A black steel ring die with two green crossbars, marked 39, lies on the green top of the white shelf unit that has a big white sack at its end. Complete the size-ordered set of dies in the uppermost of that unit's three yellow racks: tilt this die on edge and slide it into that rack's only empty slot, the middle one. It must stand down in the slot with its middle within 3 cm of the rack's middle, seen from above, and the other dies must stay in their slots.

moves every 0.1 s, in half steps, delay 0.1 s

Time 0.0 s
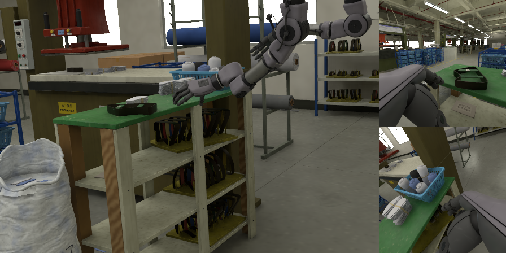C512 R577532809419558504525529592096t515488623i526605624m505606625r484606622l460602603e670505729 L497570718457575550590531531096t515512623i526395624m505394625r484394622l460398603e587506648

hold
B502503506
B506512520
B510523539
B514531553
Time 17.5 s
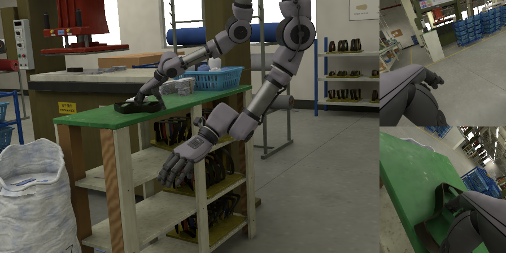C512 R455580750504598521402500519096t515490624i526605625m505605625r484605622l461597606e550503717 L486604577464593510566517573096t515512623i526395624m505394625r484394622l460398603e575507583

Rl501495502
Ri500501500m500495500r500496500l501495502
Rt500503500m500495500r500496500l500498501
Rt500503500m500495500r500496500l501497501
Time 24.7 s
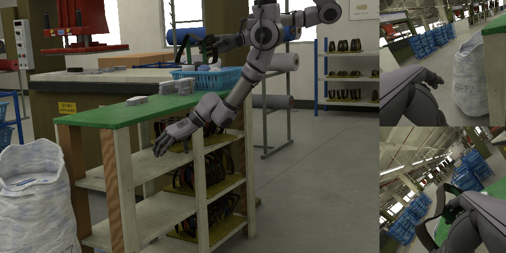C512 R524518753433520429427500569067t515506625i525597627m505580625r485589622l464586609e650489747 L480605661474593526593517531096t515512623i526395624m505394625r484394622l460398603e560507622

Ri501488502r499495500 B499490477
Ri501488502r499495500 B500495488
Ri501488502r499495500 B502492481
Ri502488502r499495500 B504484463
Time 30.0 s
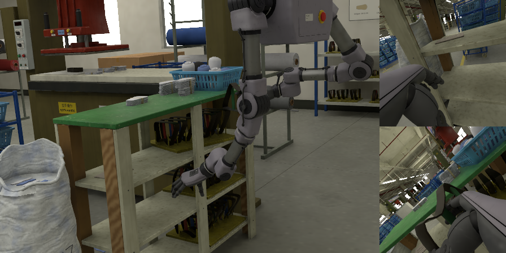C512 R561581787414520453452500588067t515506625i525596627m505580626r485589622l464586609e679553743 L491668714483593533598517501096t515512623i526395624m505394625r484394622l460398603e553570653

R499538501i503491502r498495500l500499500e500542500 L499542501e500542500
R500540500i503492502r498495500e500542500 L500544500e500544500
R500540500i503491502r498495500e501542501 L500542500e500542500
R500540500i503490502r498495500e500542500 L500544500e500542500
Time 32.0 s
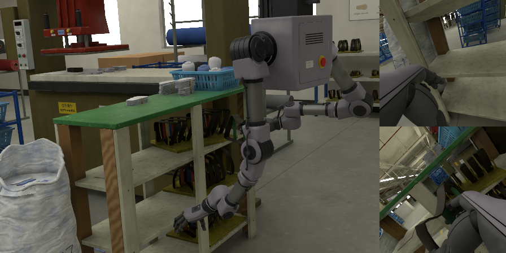C512 R561617787414520453452500588067t515507625i525597626m505580626r485589622l464585609e680589743 L491704714484593533598517501096t515512623i526395624m505394625r484394622l460398603e555607652

Ri503489502r498495500l500498500
Ri503489502r498495500l500499500
R497498506i503489502r498495500
R486506527503494503500i503489502r498495500
R472512551503488503500i503489502r498495500l500498501
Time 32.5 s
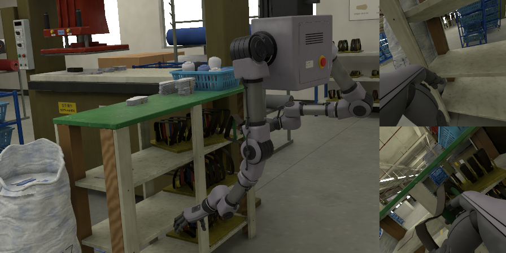C512 R561618788414520453452500588067t515507625i525597627m505580626r485589622l464585609e678590745 L491704714484593533598517501096t515512623i526395624m505394625r484394622l460398603e555607652

R459516574506484503500i503489502m500490498r498495500l500498501
R455518584506484503500i503489502r498495500l500498501
R454518585503484503500i503489502r498495500l499499500
R454518585503484503500i503489502r498495500l499499500
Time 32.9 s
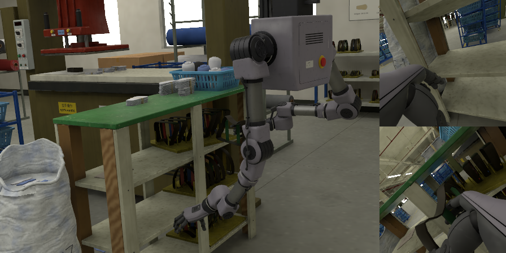C512 R552622805420519443441498581067t515506625i525597627m505580625r485589622l464585610e664595760 L491704714483593533598517501096t515512623i526395624m505394625r484394622l460398603e555607652

R454514580503488503500i503489502r498495500l499499500
R454510574504492501500i503489502r498495500l499499500
R453506566i503489502r498495500l499499500
R454504561i503489502r498495500l499499500
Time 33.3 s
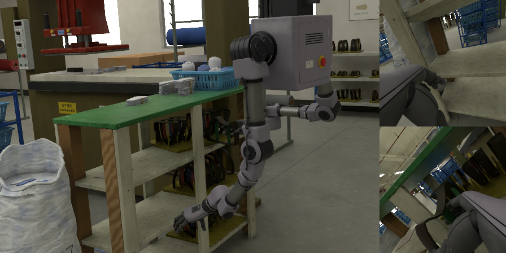C512 R544625818424518437436497577067t515506625i525597627m505580625r485589622l464585609e645597771 L491704714483593533598517501096t515512623i526395624m505394625r484394622l460398603e555607652

R457502558i503489502r497495500l499498500
R457502558i503489502r497495500l499498500
R454502561i503489502r497495500l499499501
R456502560i503489502r497495500l499499501
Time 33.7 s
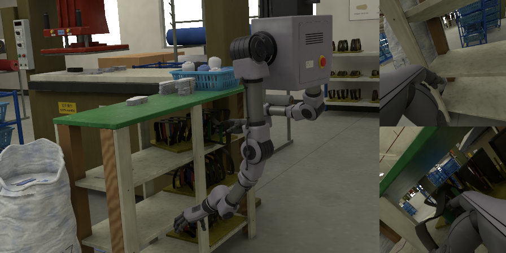C512 R535626830424519437436497577067t515506625i525597627m505580625r485589622l464585609e630594780 L491704714483593533598517501096t515512623i526395624m505394625r484394622l460398603e555607652

R460502553i503489502r497495500l499498501
R468506544i503489502r497495500l499498500
R477510531i503489502r497495500l499499500
R487512520i503489502r497495500l499499500
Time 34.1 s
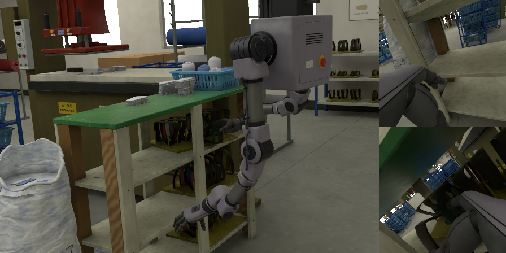C512 R527628841424519437436497577067t515506625i525597627m505580625r485589622l464585610e616587789 L491704714483593533598517501096t515512623i526395624m505394625r484394622l460398603e555607652

Ri503489502r497495500l499499500
R499504501t501536494i503489502r497495500l499498500
Ri503489502r497495500l499499500
Ri503489502r497495500l499499500
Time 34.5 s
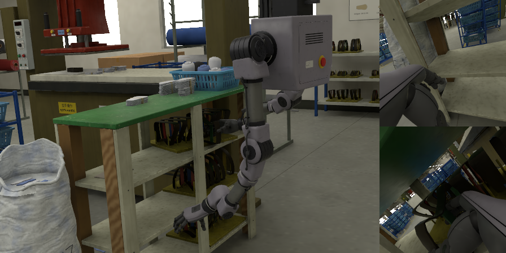C512 R526628842424519438436496577067t515506625i525597627m505580625r485589622l464585609e613585791 L491704714484593533598517501096t515512623i526395624m505394625r484394622l460398603e555607652

R500504500499500499500t500527497i502492501m500493499r499497500l500499500
Rt500509500i501497501m500497500r499499500
Rt500499500i500501500m500501500r500501500l500501500
Rl500500501
Ri500501500m500501500r500501500
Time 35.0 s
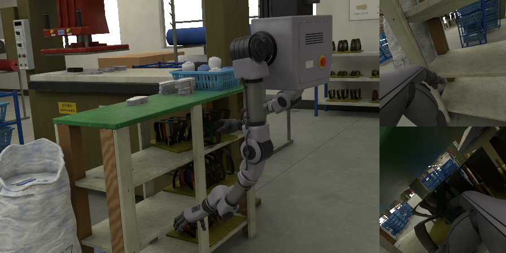C512 R525628842424519438436497577072t516503625i525599626m505581626r485590622l464585609e613585791 L491704714484593533598517501096t515512623i526395624m505394625r484394622l460398603e555607652

Rt499501500m500501500r500501500
Rt499499500i500502500m500503500r500504500l499504499
Rt499493500i500502500m500509500r499507500l498508498
Rt499488499i500504499m500516499r499510500l497512496
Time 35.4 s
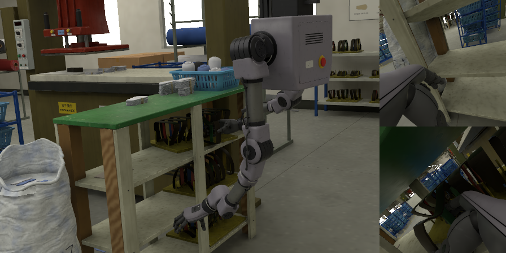C512 R526629842424519438436497577077t515501625i526602626m505585626r485594622l463589609e613585791 L491704714484593533598517501096t515512623i526395624m505394625r484394622l460398603e555607652

Rt500488499i500504499m500519500r499509500l497512495
Rt500490498m500516500r499508500l498508496
Rt500495499r499506500l498507496
Rl499504498
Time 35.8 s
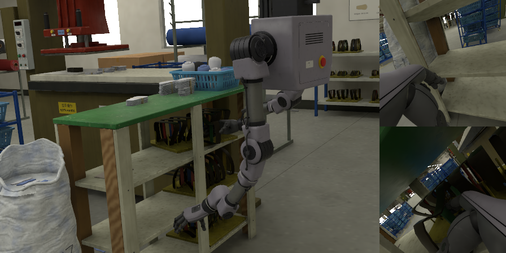C512 R526629842424519438436497577096t515488623i526605625m505605626r484605622l461598605e613585791 L491704714484593533598517501096t515512623i526395624m505394625r484394622l460398603e555607652

hold
R503500500
R509500505500508500500
R516500506500516500500
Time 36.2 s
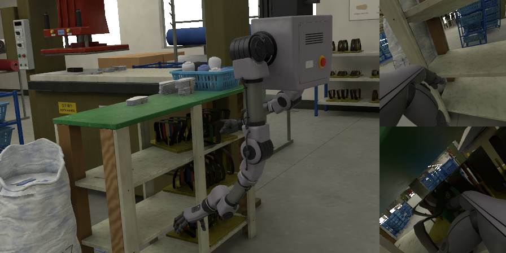C512 R526629843423519439437497578096t515487623i526604625m505606626r484606622l460602603e614586790 L490704714484593533598517501096t515512623i526395624m505394625r484394622l460398603e555607652

R522498509500522500500
R523498508500524500500
R526498502499526499500
R529498489496526496500
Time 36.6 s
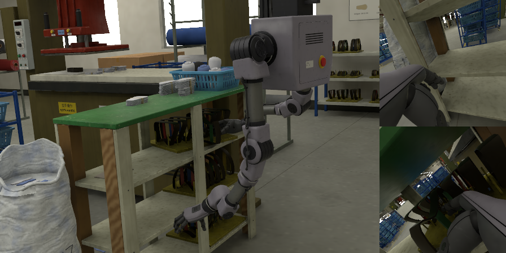C512 R531628845413520454453498588096t515487623i526604625m505606626r484606622l460602603e626593782 L491704714484593533599517500096t515512623i526395624m505394625r484394622l460398603e555607652

R535500462490528491500
R539500440485528484500
R540496430484528482500
R540492430482528484500
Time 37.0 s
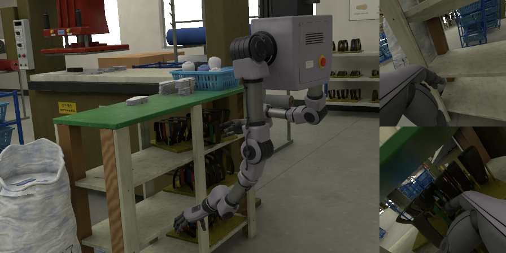C512 R538628835409526468469510595096t515487623i526604625m505606626r484606622l460602603e640601763 L491704714484593533599517500096t515512623i526395624m505394625r484394622l460398603e555607652

R537494433484528485500
R534498433484528482500
R514502437487524485500
R492506441488522486500
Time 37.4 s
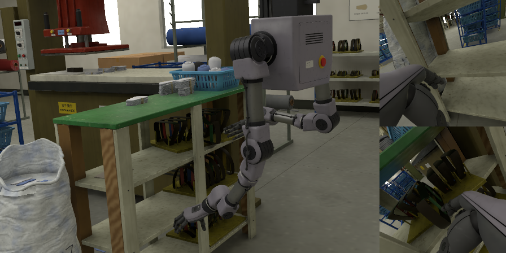C512 R545628822408534483490523597096t515487623i526604625m505606626r484606622l460602603e643606742 L491704714484593533599517501096t515512623i526395624m505394625r484394622l460398603e555607652

R467508456
R456508474497504497500
R470506489
hold
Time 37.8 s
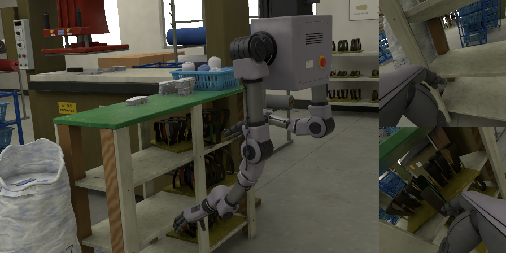C512 R538629816408536487497526596096t515487623i526604625m505606626r484606622l460602603e632607731 L490704714483593533598517501096t515512623i526395624m505394625r484394622l460398603e555607652

hold
R500502500
hold
R492498512
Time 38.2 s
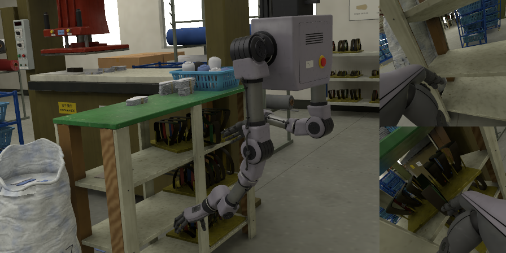C512 R538629816408536487496526596096t515487623i526604625m505606626r484606622l460602603e632607731 L491704714484593533598517501096t515512623i526395624m505394625r484394622l460398603e555607652

R490498520
R485496525
R484498523
R480500525
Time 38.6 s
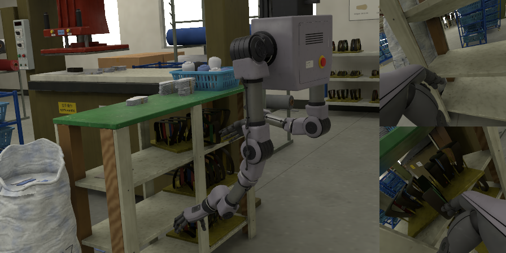C512 R535629821408536487496526596096t515487623i526603625m505606626r484606622l460602603e629607736 L491704714484593533598517501096t515512623i526395624m505394625r484394622l460398603e555607652

R474500531
R470500538i500504498
R472500539
R473500538i501506498
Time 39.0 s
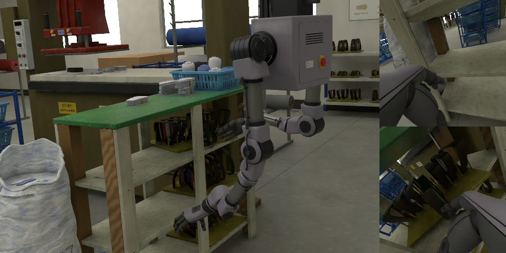C512 R530629827408536486496526596096t515487623i526602626m505606626r484606622l460602603e624607743 L491704714483593533598517501096t515512623i526395624m505394625r484394622l460398603e555607652

R472500537
R472498537i501508497
R472498537
R470498538
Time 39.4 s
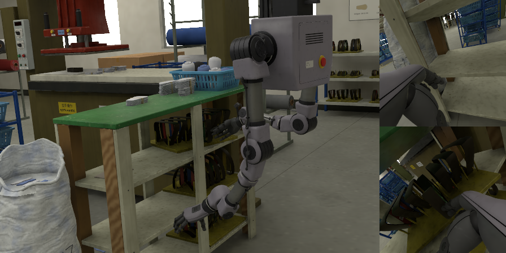C512 R525629834408536486496526596096t515487623i526606624m505606626r484606622l460602603e618605750 L491704714483593533598517501096t515512623i526395624m505394625r484394622l460398603e555607652

R473500535
R477500531
R481500523
R489500515
